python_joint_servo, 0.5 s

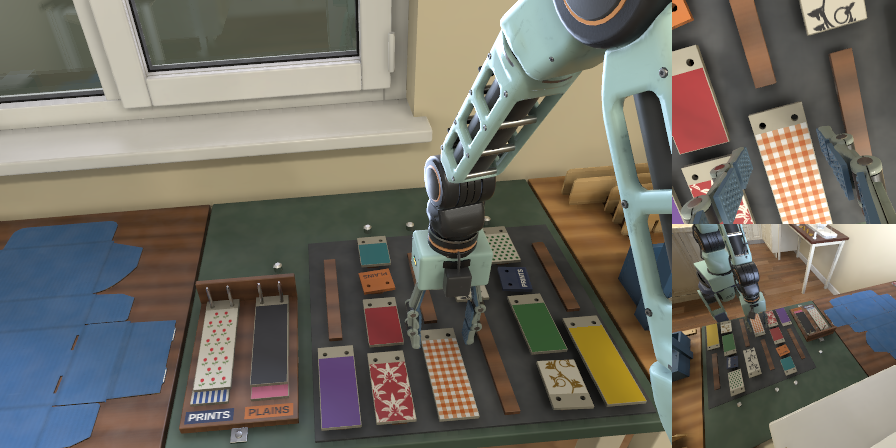R joints 1 28 -4 122 4 30 11, 433 -37 55, 0 0 -100, -34 -94 0, 68. Torso joints 302. Camera -15 298 703, 73 -28 -62, -40 -91 -5
arm.servo_j([0.026, 0.483, -0.078, 2.130, 0.078, 0.528, 0.189])
arm.gripper.move(0.068)
torso.move(0.302)

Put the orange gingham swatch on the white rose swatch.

arm.servo_j([0.029, 0.529, -0.074, 2.127, 0.081, 0.487, 0.186])
